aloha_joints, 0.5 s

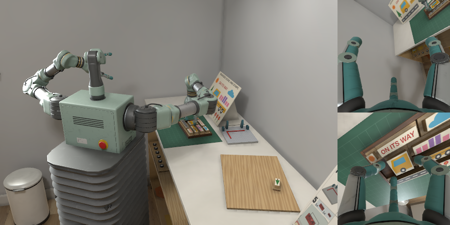R joints 84 37 -78 74 -136 119 22, 593 -270 46, 0 1 -100, -91 42 0, 62, tips 0 -31 148, 50 30 147, -24 14 147. L joints 84 63 -33 140 -126 90 -99, 438 191 365, 77 -52 -37, -64 -64 -42, 142, tips 0 82 147, 71 -41 147, -71 -41 147. Torso joints 256. Base. Camera -1076 -716 846, 86 31 -40, 33 -94 -1
[1.467, 1.095, -0.572, 2.436, -2.193, 1.575, -1.730, 1.00, 0.000, 0.082, 0.147, 0.071, -0.041, 0.147, -0.071, -0.041, 0.147, 1.475, 0.646, -1.368, 1.300, -2.382, 2.072, 0.377, 0.43, 0.000, -0.031, 0.148, 0.050, 0.030, 0.147, -0.024, 0.014, 0.147, 0.256, 0.000, 0.000, 0.000]

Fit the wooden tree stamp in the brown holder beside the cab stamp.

[1.467, 1.095, -0.572, 2.436, -2.193, 1.575, -1.730, 1.00, 0.000, 0.082, 0.147, 0.071, -0.041, 0.147, -0.071, -0.041, 0.147, 1.490, 0.653, -1.366, 1.316, -2.383, 2.080, 0.386, 0.43, 0.000, -0.029, 0.147, 0.048, 0.028, 0.146, -0.026, 0.015, 0.147, 0.256, 0.000, 0.000, 0.001]
